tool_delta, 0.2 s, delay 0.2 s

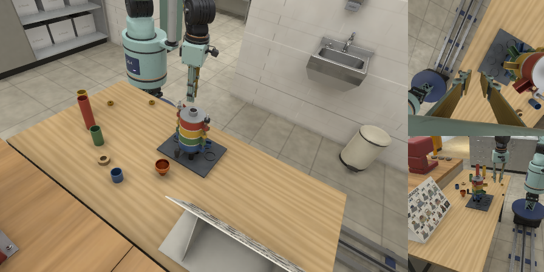R 14 582 848, 0 100 -1, -23 -1 -97, 30. Base. Camera 774, 8 70 71, 99 -11 0

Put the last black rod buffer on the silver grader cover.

R463432578501499500500 B500500500
